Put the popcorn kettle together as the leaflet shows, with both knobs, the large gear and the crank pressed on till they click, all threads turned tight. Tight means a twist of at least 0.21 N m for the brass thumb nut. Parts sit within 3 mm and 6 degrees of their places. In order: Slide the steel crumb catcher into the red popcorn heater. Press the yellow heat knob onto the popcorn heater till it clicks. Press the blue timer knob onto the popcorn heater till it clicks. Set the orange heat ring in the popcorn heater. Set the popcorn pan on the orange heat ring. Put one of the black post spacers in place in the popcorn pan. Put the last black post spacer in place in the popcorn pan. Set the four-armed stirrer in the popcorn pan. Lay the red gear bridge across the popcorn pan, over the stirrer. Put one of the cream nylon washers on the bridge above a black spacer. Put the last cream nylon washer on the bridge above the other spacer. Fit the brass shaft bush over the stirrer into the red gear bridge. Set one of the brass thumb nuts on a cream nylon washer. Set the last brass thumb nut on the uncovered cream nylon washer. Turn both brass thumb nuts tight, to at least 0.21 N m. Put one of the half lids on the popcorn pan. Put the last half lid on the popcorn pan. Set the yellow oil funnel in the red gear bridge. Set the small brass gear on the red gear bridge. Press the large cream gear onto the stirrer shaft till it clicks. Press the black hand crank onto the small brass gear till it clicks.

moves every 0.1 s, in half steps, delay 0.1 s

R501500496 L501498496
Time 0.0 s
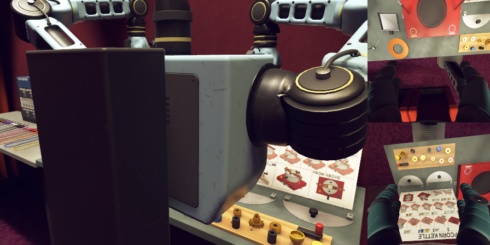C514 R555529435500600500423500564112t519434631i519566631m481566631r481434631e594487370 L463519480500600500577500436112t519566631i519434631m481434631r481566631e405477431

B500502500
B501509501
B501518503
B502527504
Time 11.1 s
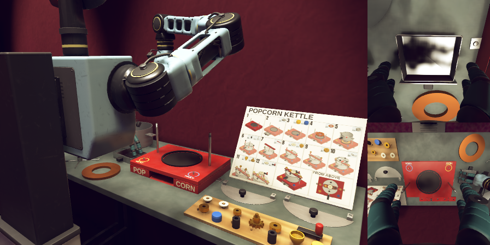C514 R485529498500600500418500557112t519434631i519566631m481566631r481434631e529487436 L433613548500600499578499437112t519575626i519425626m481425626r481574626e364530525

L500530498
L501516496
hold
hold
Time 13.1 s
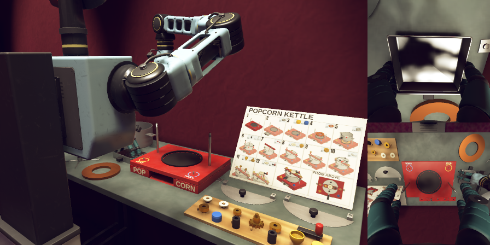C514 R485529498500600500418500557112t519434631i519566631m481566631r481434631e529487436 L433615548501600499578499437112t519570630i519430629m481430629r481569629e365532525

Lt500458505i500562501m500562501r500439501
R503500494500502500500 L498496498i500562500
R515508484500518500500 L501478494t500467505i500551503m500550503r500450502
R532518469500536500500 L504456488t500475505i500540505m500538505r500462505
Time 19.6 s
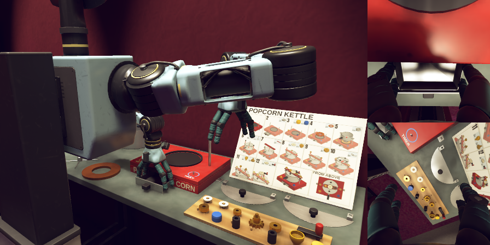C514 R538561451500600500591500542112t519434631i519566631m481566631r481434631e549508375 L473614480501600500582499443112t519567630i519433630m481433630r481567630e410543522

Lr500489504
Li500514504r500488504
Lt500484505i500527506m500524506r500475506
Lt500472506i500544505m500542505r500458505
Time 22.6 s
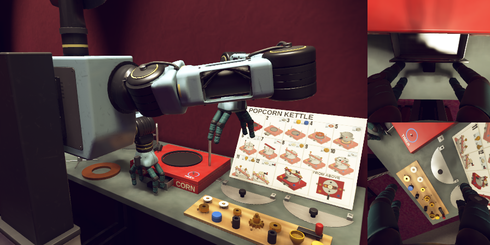C514 R538561451500600500591500542112t519434631i519566631m481566631r481434631e549508375 L468613475504600506582500443079t519549632i519454632m481453632r481544632e411542522

L523498534t500476498i500534495m500535495r500468495
L518498527t500494499i500508499m500509498r500494499
L513498520t500506501i500490503m500491502r500511503
L510498516t500509501i500477503m500479503r500521503
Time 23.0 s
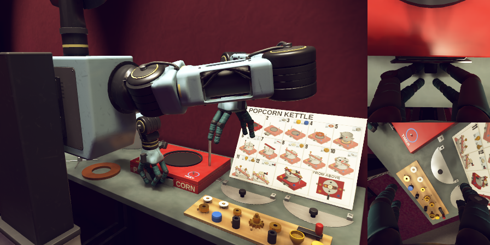C514 R538561451500600500591500542112t519434631i519566631m481566631r481434631e549508375 L472613480504600506582500443035t519530631i519480630m481480629r481520629e411541522

L506500511t500518500i500471501m500472501r500528501
L503500509t500517500i500475500m500475500r500525500
Li500484500m500483500r500517500
Lt500506500
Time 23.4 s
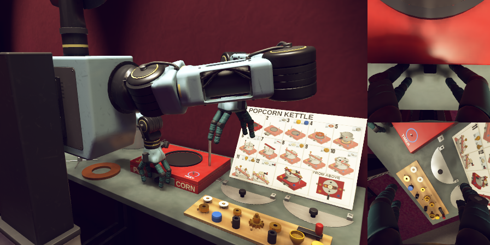C514 R538561451500600500591500542112t519434631i519566631m481566631r481434631e549508375 L473613481504600506582500443080t518548631i519452631m481453631r481547631e411541522

Lt500503500
L498500500t500503500i500498500
L500500500i500498499
Lt500502499
L500498500
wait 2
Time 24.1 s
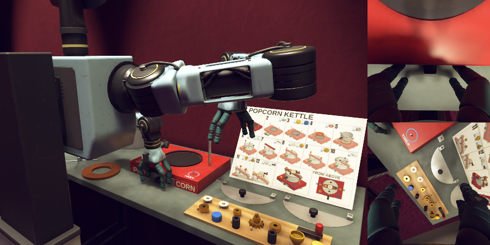C514 R538561451500600500591500542112t519434631i519566631m481566631r481434631e549508375 L473613481504600506582500443086t518551631i519449631m481450631r481550631e411541522

R509508483t500502500i500498500m500498500r500502500 L495498495t501501500i500499500
R520518465t500512500i500488500m500488500r500512500 L490496488t501500500
R538532439 L490478488
R550544417t500511500i500489500m500489500r500511500 L491458492i500501500
R563552401t500511499i500490499m500490499r500510499 L488432500t500499500
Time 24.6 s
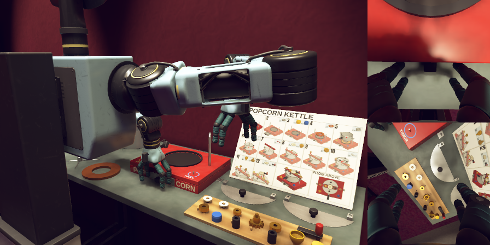C514 R542565446500600500591500542095t519445631i519556632m481556632r481444632e547513367 L472612480504600506582500443087t519552631i519448631m481450631r481550631e411540522

R569558392t500511500i500489500m500489500r500511500 L480418509
R571560388t500511500i500489500m500489500r500511500 L464414520
R572562386t500512500i500488500m500488500r500512500e435554414 L445418536498502502500
R574562387t500512500i500489500m500489500r500511500e435552426 L425424550
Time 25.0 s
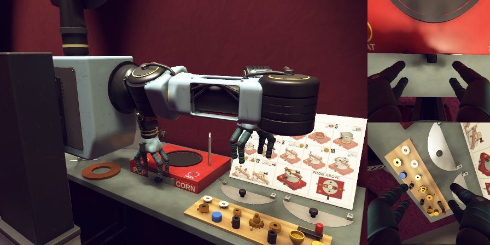C514 R554575428499600501591500542067t519460631i519542631m481542631r481458631e539522353 L468599482504600506582500442085t519551631i519449631m481450631r481550631e406534526

R574562387t500512500i500489500m500489500r500511500e438542437 L409428562497500504500
R574562387t500505500i500489500m500489500r500511500e442536448 L399430568497500504500
R574562385t500505500i500495500m500495500r500505500 L395430572497500506500
R574562383i500495500m500495500r500505500 L392430573
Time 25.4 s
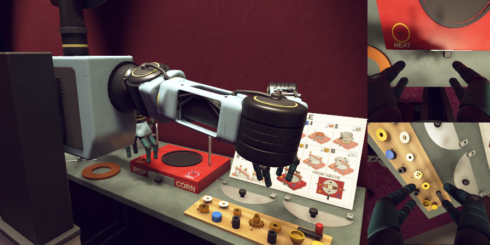C514 R566584411499600500591501542045t519470631i519531631m481531631r481469631e529529344 L454588492504600504582499442085t519551631i519449631m481450631r481550631e387527530

R574562385t500507499i500492498m500492498r500508498 L392430573497500506500
R573560389t500501500i500498500m500498500r500502500 L392430573
R568556396e480508487 L391432573495500503500
R557546412 L391430573495500503500
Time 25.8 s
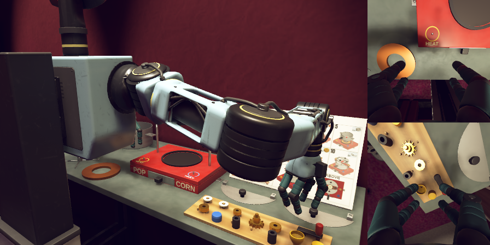C514 R578594394499600500591501542038t519473631i519527631m481527631r481473631e524530340 L438577503503600503582500442085t519551631i519449631m481450631r481550631e364521527

R544536430i500501500m500501500r500499500 L393432571
R528522454 L397434568497500506500
L404438563
L418448553
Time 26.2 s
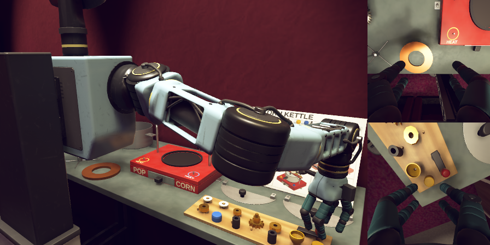C514 R583598385499600500591501542040t519472631i519528631m481528631r481472631e524530339 L423567514501600501582499442085t519551631i519449631m481450631r481550631e346517517

L434460542497500504500
L457474527
hold
hold
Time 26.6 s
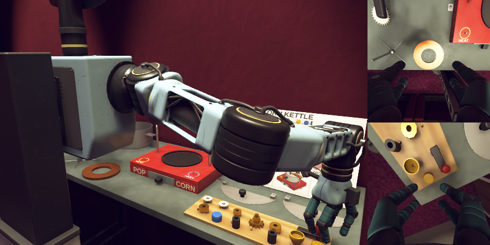C514 R584599385500600500591500542040t519472631i519528631m481528631r481472631e524530339 L415562519500600500582500442085t519551631i519449631m481450631r481550631e339516511

hold
hold
R498516500
R496536497
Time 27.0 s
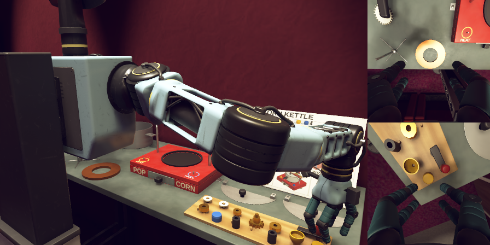C514 R584599385500600500591500542040t519472631i519528631m481528631r481472631e524530339 L415561520500600500582500442085t519551631i519449631m481450631r481550631e339516511

R496556497502500498500
R496566497
R496560497
R496550497
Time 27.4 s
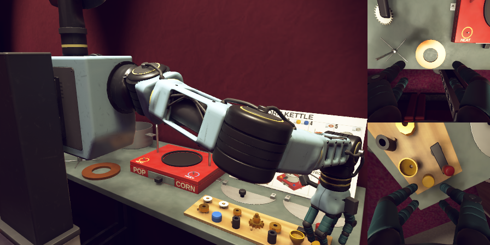C514 R584607385500600500591500542040t519472631i519528631m481528631r481472631e525530341 L415561520500600500582500442085t519551631i519449631m481450631r481550631e339516511

R496530497
hold
R498504500
hold
